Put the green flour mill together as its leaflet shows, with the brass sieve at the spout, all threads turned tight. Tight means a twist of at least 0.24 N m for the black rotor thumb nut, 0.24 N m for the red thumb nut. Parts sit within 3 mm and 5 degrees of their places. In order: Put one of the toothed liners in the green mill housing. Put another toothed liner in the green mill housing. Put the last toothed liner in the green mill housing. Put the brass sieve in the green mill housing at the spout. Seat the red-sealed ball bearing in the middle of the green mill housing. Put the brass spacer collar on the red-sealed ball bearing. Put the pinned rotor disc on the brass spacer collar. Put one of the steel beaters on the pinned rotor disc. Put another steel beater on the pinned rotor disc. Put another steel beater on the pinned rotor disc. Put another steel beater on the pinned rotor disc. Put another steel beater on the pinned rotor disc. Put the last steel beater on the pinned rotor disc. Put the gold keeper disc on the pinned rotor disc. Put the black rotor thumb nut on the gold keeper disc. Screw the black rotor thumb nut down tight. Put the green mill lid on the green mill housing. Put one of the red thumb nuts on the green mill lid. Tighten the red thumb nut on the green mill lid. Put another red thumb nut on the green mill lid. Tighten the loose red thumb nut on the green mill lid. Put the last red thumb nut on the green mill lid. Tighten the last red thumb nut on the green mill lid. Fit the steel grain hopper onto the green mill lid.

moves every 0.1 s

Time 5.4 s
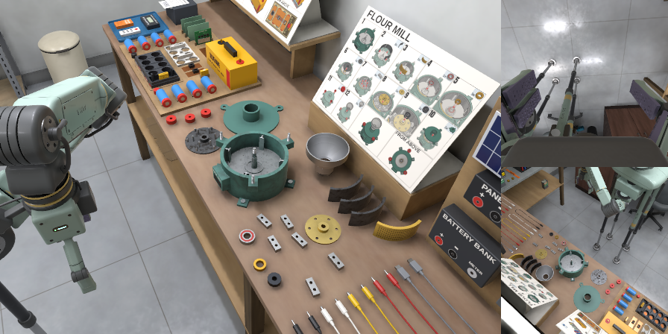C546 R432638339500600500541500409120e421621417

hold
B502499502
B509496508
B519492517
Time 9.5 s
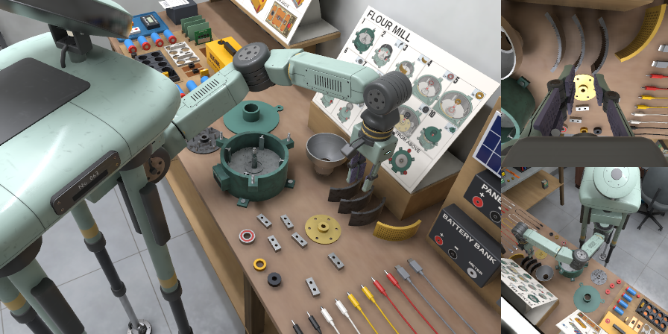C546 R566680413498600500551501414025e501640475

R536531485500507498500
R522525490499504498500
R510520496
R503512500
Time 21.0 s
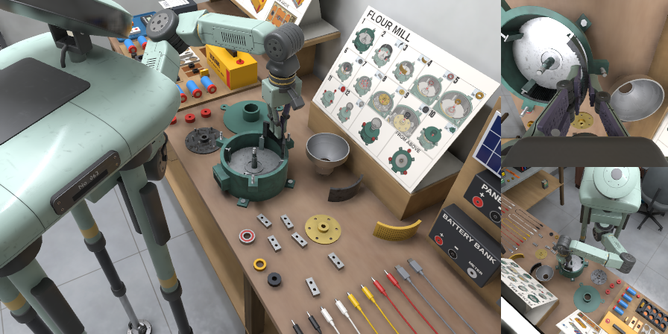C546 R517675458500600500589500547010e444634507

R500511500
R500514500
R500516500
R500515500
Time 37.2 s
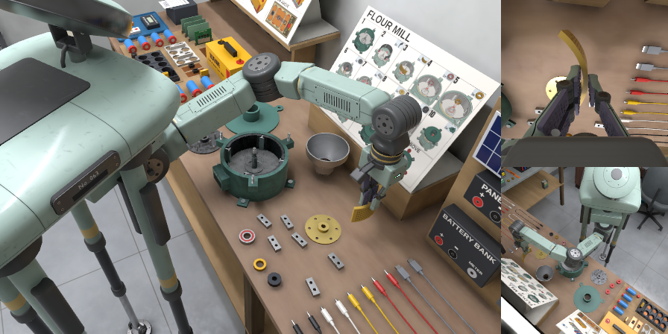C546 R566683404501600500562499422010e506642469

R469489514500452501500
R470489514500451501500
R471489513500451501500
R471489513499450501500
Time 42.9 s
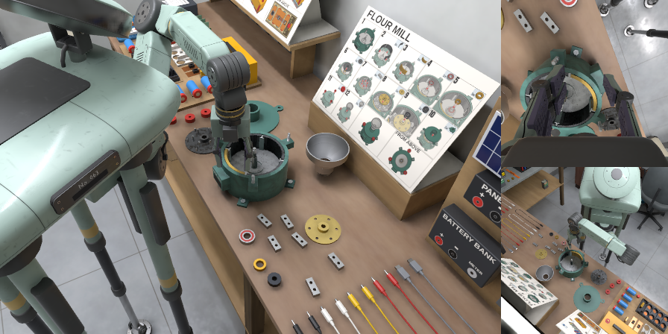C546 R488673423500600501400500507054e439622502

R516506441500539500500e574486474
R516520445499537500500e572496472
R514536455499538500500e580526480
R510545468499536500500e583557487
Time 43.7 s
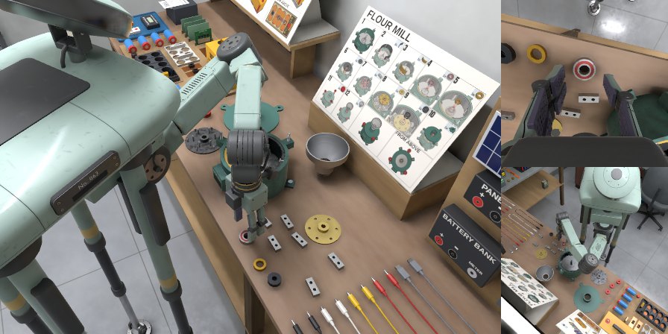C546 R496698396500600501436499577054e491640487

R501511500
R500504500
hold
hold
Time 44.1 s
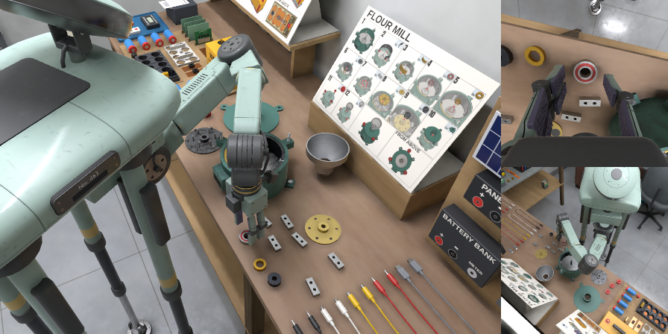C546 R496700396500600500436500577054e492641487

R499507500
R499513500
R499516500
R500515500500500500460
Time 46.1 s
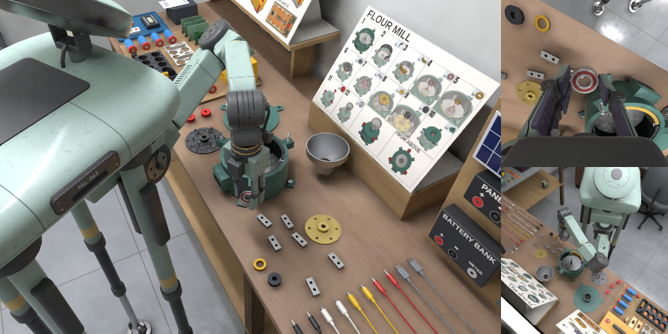C546 R496677407501600500417501556039e480634493

R505472554500477501500e451504531
R506488562500476500500e447514532
R506498565501477500500e437508527
R506500565501478501500e434502520
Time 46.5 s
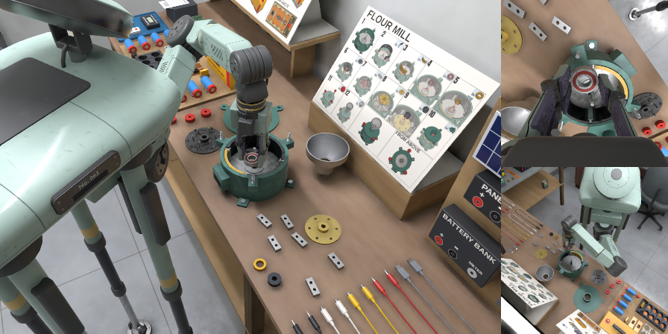C546 R499672433500600499403500526039e457637506

R504502556501482500500e449506513
R504505544501487500500e461503507
R503511526501492500500e471494501
R501514512e484495499
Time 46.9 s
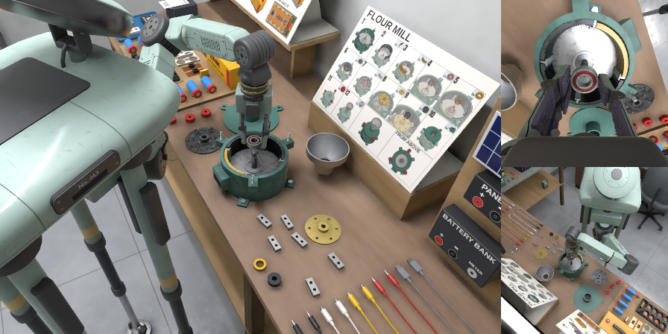C546 R500675448500600499400500509039e439638510

R500510504
hold
hold
hold
R500503500
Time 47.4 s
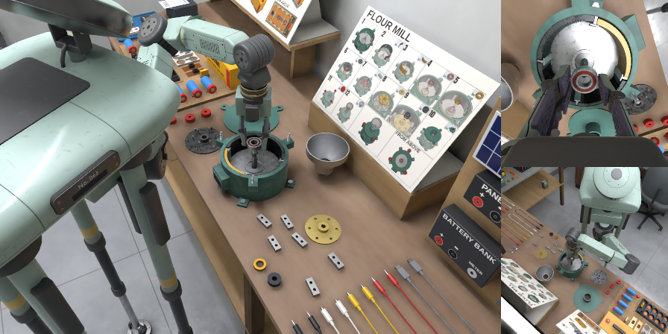C546 R500677449500600500400500509039e437638510

R500506499501500500500
R500507499
R500508500
R500511500
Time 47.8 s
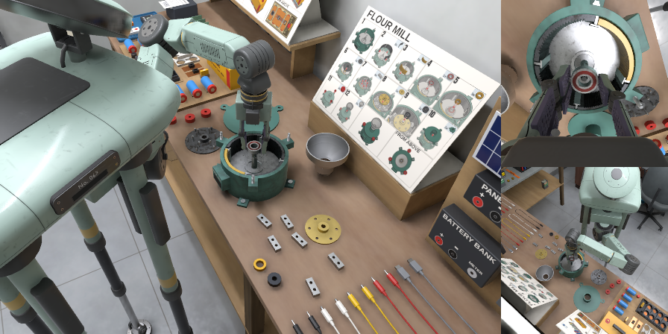C546 R500680449500600501400500509039e437638510

R500514500
R500518500
R500521500
R500522500e501513504
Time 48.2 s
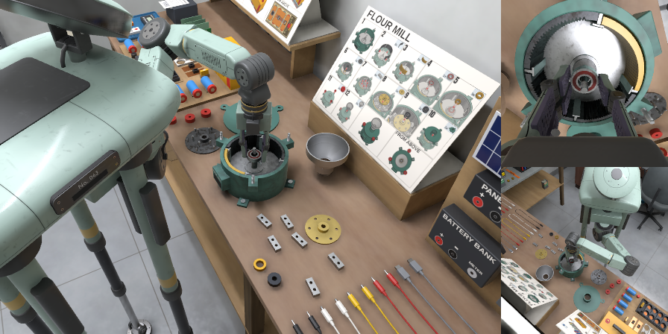C546 R500689449500600501400500509039e437641511

R500522500
R500519500
R500515500
R500508500
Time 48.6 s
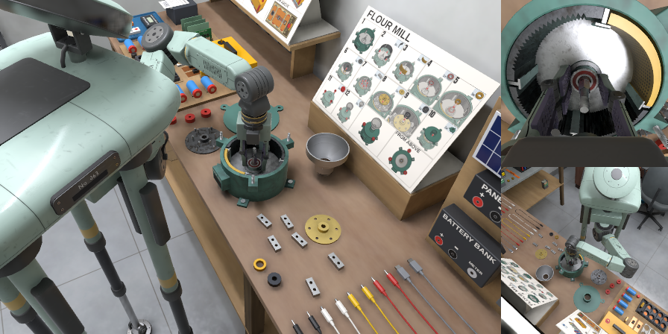C546 R500696449500600501400500509039e437645512

hold
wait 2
R500500500
R500500500500500500513
hold
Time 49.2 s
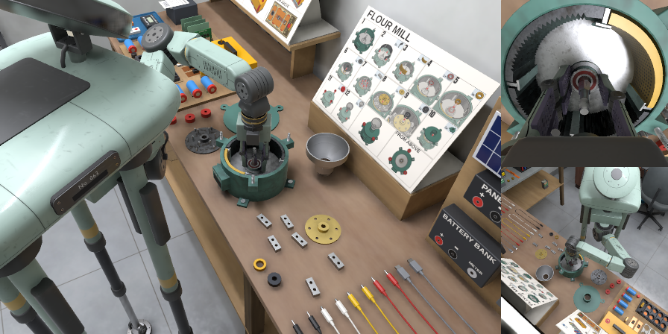C546 R500696449500600501400500509040e437646512

hold
hold
hold
hold
R500496500
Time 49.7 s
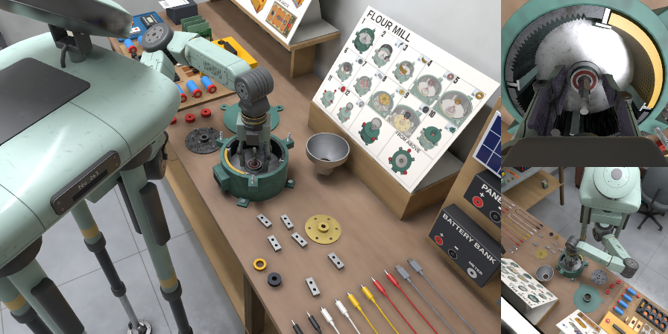C546 R500696449500600501400500509052e437646512

R500487500
R500474500
R500460500
R500458498500501500492e503483494
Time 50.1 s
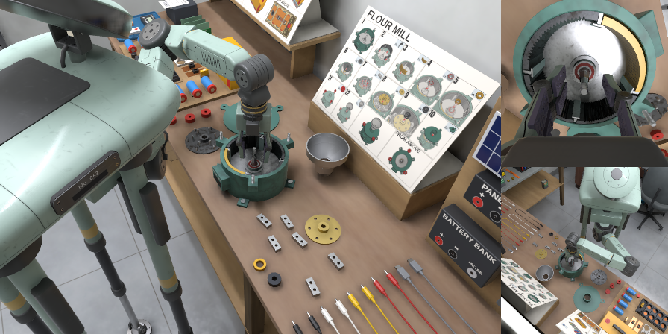C546 R500686449500600501400500509052e437640511

R500467494500503500500
R501480485500510501500
R502488472500519501500
R502492460500531500500
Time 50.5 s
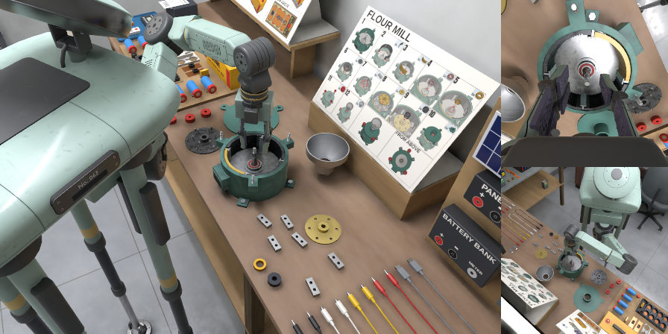C546 R501675442500600501403500524044e444636508

R502494452500541500500e555501488
R502497446500546500500e564503482
R503501441499547501500e568503474
R503508439499547501500e567504468
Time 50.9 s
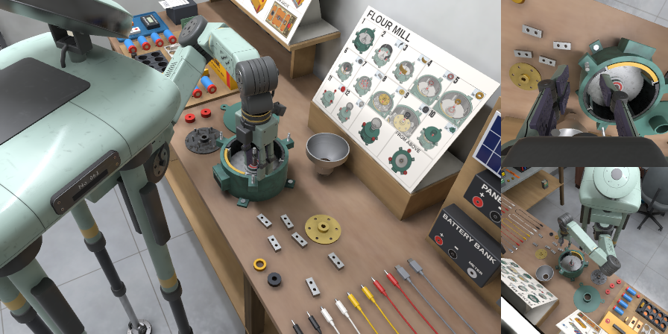C546 R502674419500600501437499578044e469636500

R503517442499545500500e563508463
R503524444499547500500e560515461
R503529449499548500500e554522461
R502531453499547500500e548526461
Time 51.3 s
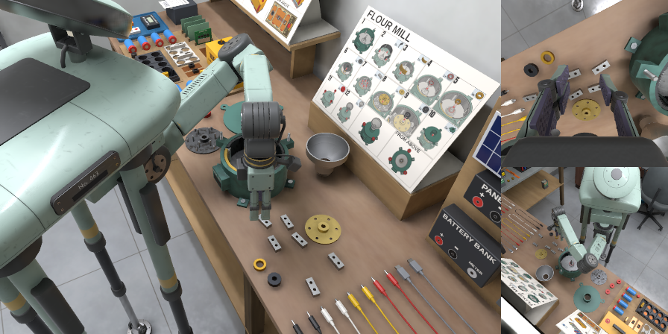C546 R503683396499600501502499600044e495641483

R502532455499545499500e542527460
R502529461499537499500
R502523472499525500500
R501520483499515500500
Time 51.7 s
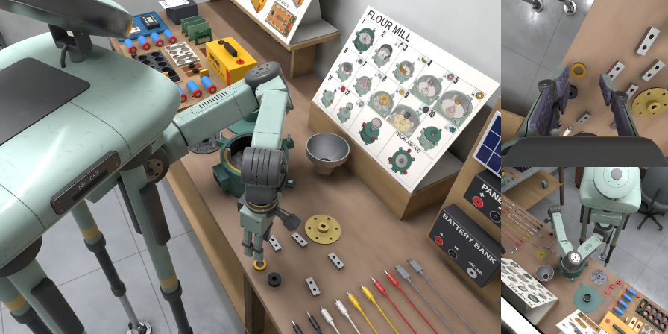C546 R503695379500600501554500584044e509650468

R501518492
R501514497
hold
hold
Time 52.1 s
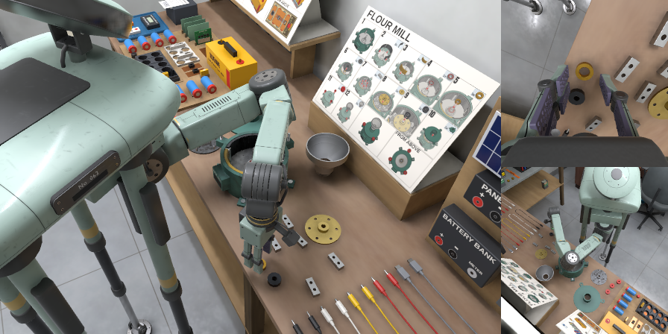C546 R503700377500600500558500581044e511652466

R500500500
hold
R500504500
R499510501
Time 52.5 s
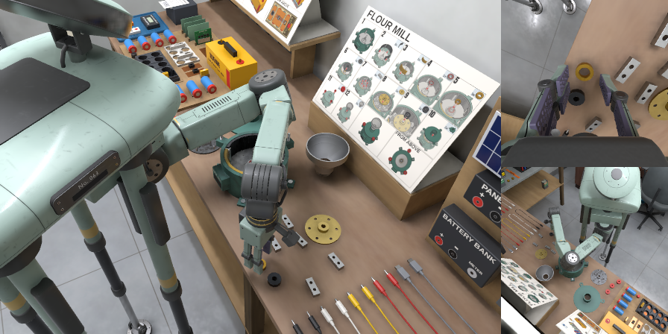C546 R503702377500600500558500582044e511653466

R499515501
R499517500
R499513500500501500460
R500506500500501500460
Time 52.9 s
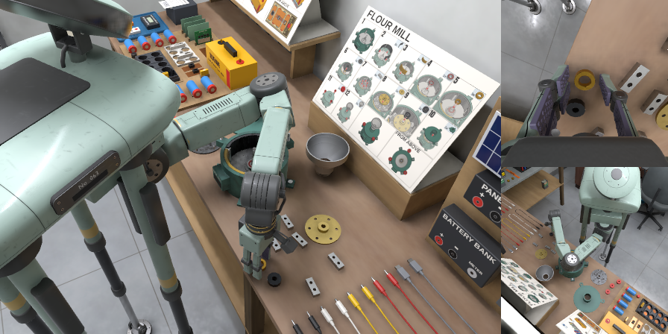C546 R503708377500600500558500581040e511655467

R500501500500500500460
R500500500500499500463
hold
hold
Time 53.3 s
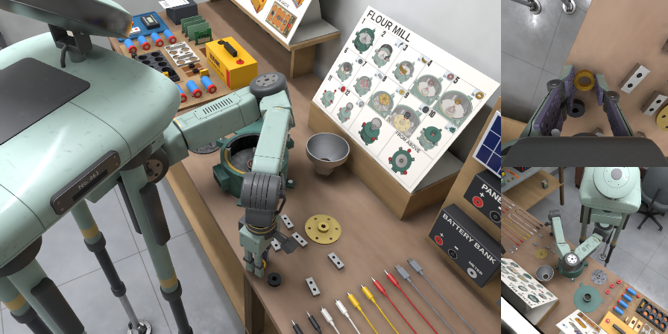C546 R503708377500600500558500582027e511656467

R500495500
R500487500
R500479504e497492502
R500474510500498500500e494492508
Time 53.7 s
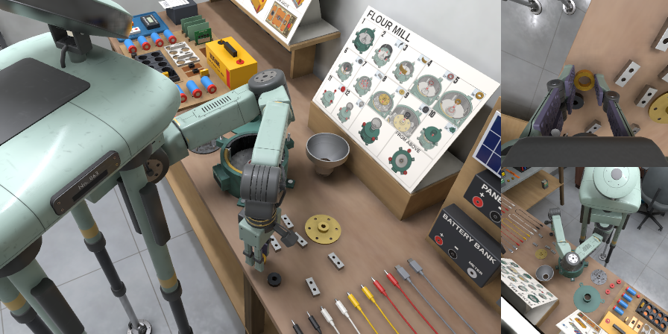C546 R503701378500600500558500582027e511653467

R499469520500493500500e485483519
R499464534500488500500e469468533
R498461543500484500500e461471540
R498459546500482501500
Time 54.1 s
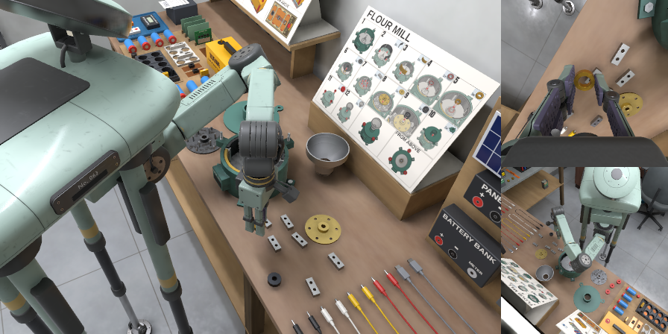C546 R502685393501600499541501591027e499643480

R498461549501481501500
R498464553501481501500e450485537
R498472557501482500500e441486538
R498482562501482500500e433491537
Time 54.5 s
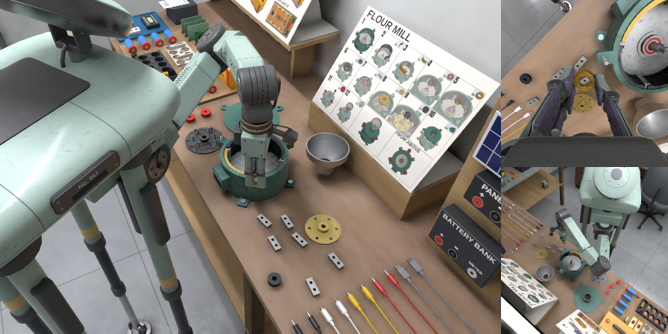C546 R502671416501600499515501599027e478638497

R498493564501482501500e430497533
R497502565501481501500e429500526
R497507558501482500500e435501518
R498510549501486500500e447503512
